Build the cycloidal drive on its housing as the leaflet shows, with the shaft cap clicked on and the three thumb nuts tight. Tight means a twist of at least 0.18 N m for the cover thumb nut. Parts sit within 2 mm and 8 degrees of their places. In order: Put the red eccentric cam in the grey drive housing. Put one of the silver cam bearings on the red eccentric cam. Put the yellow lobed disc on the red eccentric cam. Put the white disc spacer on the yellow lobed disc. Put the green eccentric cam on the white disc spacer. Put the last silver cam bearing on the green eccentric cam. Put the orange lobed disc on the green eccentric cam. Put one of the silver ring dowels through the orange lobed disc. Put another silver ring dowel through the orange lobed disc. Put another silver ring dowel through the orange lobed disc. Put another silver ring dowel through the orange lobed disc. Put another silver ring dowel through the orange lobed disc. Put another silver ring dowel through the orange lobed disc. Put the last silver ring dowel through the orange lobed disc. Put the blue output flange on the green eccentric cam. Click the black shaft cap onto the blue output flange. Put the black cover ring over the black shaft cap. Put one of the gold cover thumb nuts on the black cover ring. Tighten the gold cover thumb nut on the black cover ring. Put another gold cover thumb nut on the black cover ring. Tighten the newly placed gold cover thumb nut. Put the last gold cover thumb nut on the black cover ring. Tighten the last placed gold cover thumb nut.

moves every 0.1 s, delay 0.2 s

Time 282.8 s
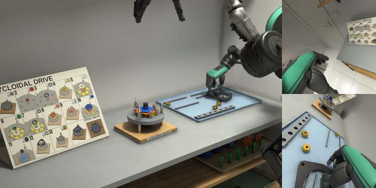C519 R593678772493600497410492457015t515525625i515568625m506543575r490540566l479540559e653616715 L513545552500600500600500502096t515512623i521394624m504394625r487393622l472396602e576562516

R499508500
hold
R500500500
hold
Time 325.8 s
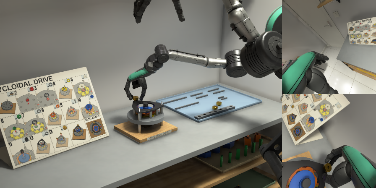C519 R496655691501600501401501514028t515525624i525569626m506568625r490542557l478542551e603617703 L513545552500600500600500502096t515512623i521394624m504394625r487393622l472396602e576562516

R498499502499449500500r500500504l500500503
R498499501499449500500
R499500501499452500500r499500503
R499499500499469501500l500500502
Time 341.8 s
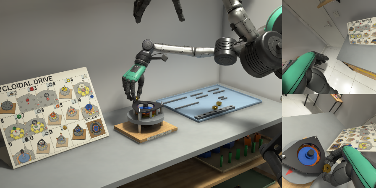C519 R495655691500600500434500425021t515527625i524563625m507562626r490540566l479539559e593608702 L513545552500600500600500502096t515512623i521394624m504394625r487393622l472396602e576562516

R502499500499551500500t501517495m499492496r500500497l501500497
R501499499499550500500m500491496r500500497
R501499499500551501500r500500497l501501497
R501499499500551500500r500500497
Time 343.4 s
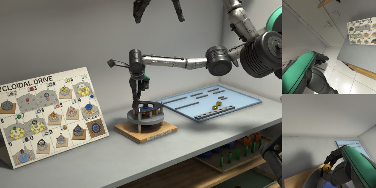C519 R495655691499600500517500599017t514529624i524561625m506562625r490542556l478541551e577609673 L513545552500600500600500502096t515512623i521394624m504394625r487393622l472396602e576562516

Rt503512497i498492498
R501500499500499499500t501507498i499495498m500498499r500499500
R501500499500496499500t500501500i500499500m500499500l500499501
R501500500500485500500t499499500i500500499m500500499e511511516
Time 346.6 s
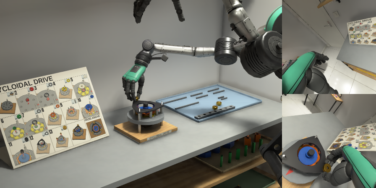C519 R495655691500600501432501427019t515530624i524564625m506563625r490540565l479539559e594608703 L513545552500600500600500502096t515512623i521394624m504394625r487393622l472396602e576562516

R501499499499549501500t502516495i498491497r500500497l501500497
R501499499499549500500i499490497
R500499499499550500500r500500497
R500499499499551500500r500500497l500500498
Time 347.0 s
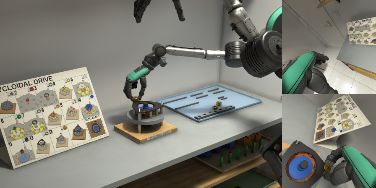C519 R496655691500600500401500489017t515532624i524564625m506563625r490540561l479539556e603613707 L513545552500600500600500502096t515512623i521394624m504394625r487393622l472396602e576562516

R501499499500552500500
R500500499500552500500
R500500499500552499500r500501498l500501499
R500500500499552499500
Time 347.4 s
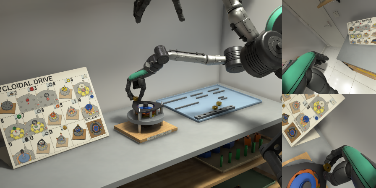C519 R496655691499600500419500559017t515531624i525564625m506563625r490540559l479539553e597617698 L513545552500600500600500502096t515512623i521394624m504394625r487393622l472396602e576562516

R500500500500552499500
R500500500500551499500r499501499l500501499
R500500499500546499500
R501500499500529498500
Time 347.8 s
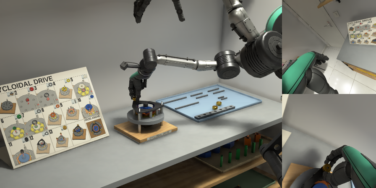C519 R495655691499600500482500598017t514530624i524562625m506562625r491540557l479540552e583614680 L513545552500600500600500502096t515512623i521394624m504394625r487393622l472396602e576562516

Ri498493498r500502499l500501499
hold
hold
R501500500500497500500t503513496i499494498m500495498
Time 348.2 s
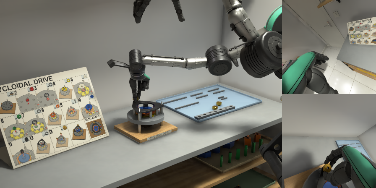C519 R495655691500600500516500599017t514530624i524562625m506562625r490542556l478541551e577608673 L513545552500600500600500502096t515512623i521394624m504394625r487393622l472396602e576562516

R501500500500492500500t500505499i500498499m500498499e507507512
R501500500500475500500t499499500i501500500m500501500r500499500
R501500501500458500500t499498500i500501500m500502500
R501500501500450500500t499498500i500502500m500502500
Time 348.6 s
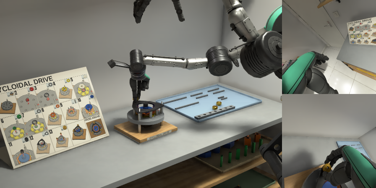C519 R496655691500600500507500600018t515530624i524564625m506562625r490543556l478542551e581612679 L513545552500600500600500502096t515512623i521394624m504394625r487393622l472396602e576562517

R501499500500448500500t499498500i499502500m500503500
R500499500500448500500t499497500i500504500m500504500e533502541
R500499500500448500500
R500499500500448500500t500498500i500502500r500500501l500499501
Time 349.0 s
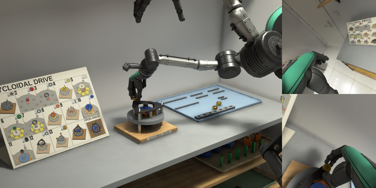C519 R496655691500600500439500579024t514527624i524566625m506565625r490542556l478542551e595618696 L513545553500600500600500502096t515512623i521394624m504394625r487393622l472396602e576562517

R500498500500448501500m500501500r500498503
R499498501499448501500t501500500r500499506l501498505
R499499502499448500500r500499504l501499504
R498498502499450501500r500500503
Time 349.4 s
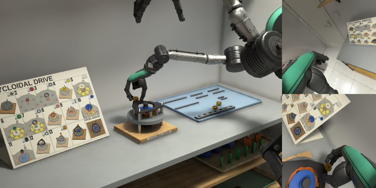C519 R496655691501600501401501515029t514525624i524569625m506568625r490541558l478541552e603613707 L513545552500600500600500502096t515512623i521394624m504394625r487393622l472396602e576562516

R498498501499451501500r500500502l500500502
R498499501499451500500m500501500
R498500500499452500500r500500502l500500502
R499499499499467501500r500500502l500500502
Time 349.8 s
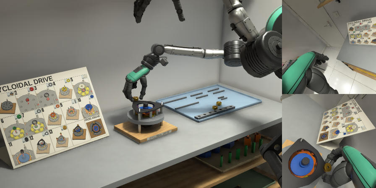C519 R496655691501600501417501444029t515525624i524569625m506568625r490540562l478540556e595608704 L513545553500600500600500502096t515512623i521394624m504394625r487393622l472396602e576562516

R500498499500486501500r500500502
R501499500r500500502l500500502
Rr500500502
R500500500500500500500
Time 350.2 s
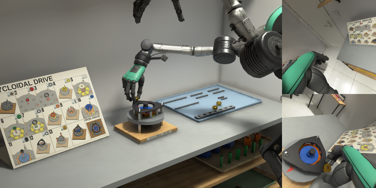C519 R495655691500600500445500417029t515525624i524569625m506569625r490540564l478540558e588604699 L513545552500600500600500502096t515512623i521394624m504394625r487393622l472396602e576562516

Rl501499501
Rt500505500i500496500m500496500
R500499500500502500500i500495500
R500499500500503500500t500505500i500495500m500496500
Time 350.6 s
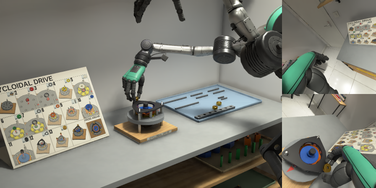C519 R495655691500600500445500417029t515525624i524569625m506569625r490540566l479539560e587604699 L513545552500600500600500502096t515512623i521394624m504394625r487393622l472396602e576562516

Rt501500500i500495500m501496500
R500499500500502500500i499500500m501496501
R500500500500505500500t500499500m500496501
R501500501500514500500t500505499i499497499m500500499
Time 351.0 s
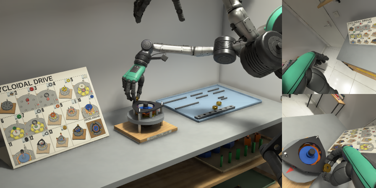C519 R495655691500600500442500418021t515528625i524564626m506564625r490540566l479539560e588605700 L513545552500600500600500502096t515512623i521394624m504394625r487393622l472396602e576562516

R501500501500530500500t501511497i500493498m499497497r500500498l500501498
R502499500500544500500t502517496i499491498m500495497r500500497l501500497
R502499499499549501500t503517495i499489497m500493497
R501499498499549501500i498489497r500500497l501500497
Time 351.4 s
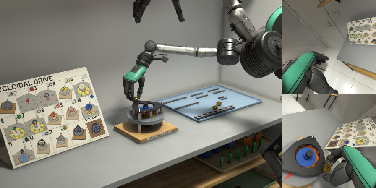C519 R495655691501600501420501440019t514530624i524564625m506563624r490540565l479539559e598610706 L513545552500600500600500502096t515512623i521394624m504394625r487393622l472396602e576562516

R501499498499549500500r500500497
R501499498499550500500l500500497
R500499498499551500500t505515495r500500497l500500498
R500499498500552500500
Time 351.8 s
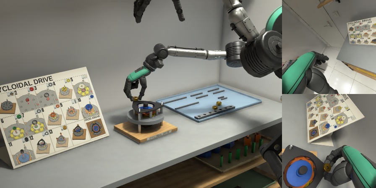C519 R496655691500600500400500509017t513531624i524564626m507563625r490540562l479539556e602613707 L513545553500600500600500502096t515512623i521394624m504394625r487393622l472396602e576562517

R500499498500552500500r500500497l500501498
R500499499500552499500
R499499499500552499500e466495460
R499500499500551499500i498489496m499495498r499501499l500501499
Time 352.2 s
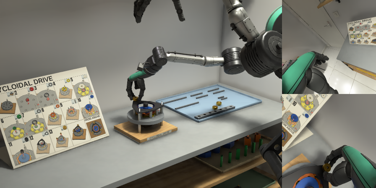C519 R496655691499600499433500575017t514530624i524563626m507562624r491540559l479540553e593617694 L513545553500600500600500502096t515512623i521394624m504394625r487393622l472396602e576562516

R499500499500550499500
R499500499500545499500t506518495i498490497m500496499l500501499
R500499499500528499500r500501499l500501499
R500499499
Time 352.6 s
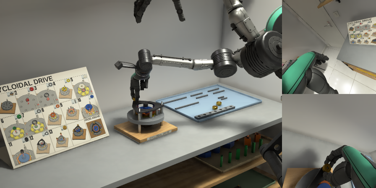C519 R496655691499600500501500600017t513529624i524562625m506561624r490541557l479541552e579610677 L513545552500600500600500502096t515512623i521394624m504394625r487393622l472396602e576562516

hold
Rr500502499
R500500500500500500500
hold
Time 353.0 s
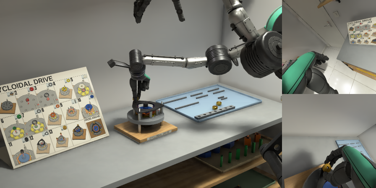C519 R496655691499600500517500599017t514530624i524563626m506562625r490541557l478542551e577608674 L513545552500600500600500502096t515512623i521394624m504394625r487393622l472396602e576562516

hold
hold
R500500500500497499500t505514496i498491497m500496499
R500500500500491498500t502505499i499497499m500499500
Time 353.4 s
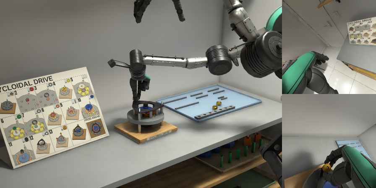C519 R496655691499600500517500599017t514530624i524563626m506562625r490543556l478542551e577609675 L513545552500600500600500502096t515512623i521394624m504394625r487393622l472396602e576562516

R499500500500474499500t500499500i500501500m500501500
R499500500500458499500i500501500m500502500
R500500500500449499500t500499500i500502500m500502500
R501500500500448499500t500498500i500502500m500502500
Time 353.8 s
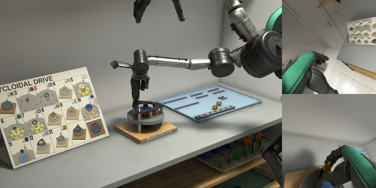C519 R495655691499600500482499598021t514528624i524564626m506563625r490543556l478542551e584615683 L513545552500600500600500502096t515512623i521394624m504394625r487393622l472396602e576562517

R501499500500448500500t500496500i500504500m500504500e533502542
R501499500500447500500t500496500
R501499500500447500500t500498500i500503500r500499502l500499501
R500500500500448500500t501500500r500498504l500498504
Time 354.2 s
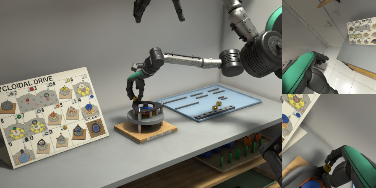C519 R495655691500600500419500559028t514525624i524568626m506567625r490543556l478542551e598617700 L513545552500600500600500502096t515512623i521394624m504394625r487393622l472396602e576562516

R500499501500449500500m500501500r500499503l501497504
R500500502500450500500r500499506l501499505
R499499502499451500500
R498499501499451500500l500500503
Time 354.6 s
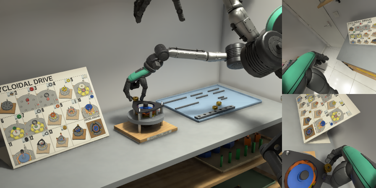C519 R496655691501600501401501488029t515524624i524569626m506568625r490541560l479539555e602612708 L513545552500600500600500502096t515512623i521394624m504394625r487393622l472396602e576562516

R498499501500451500500r500500502
R499500500500451500500r500500502l500500502
R499499499499465500500
R500499498499484500500r500500502
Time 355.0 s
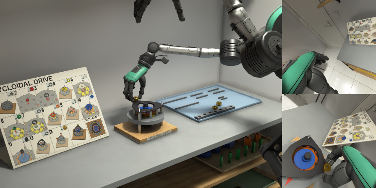C519 R495655692500600501434501425029t515524624i524569626m506569625r490541564l478539558e591606702 L513545553500600500600500502096t515512623i521394624m504394625r487393622l472396602e576562516

Rr500499501
hold
hold
hold
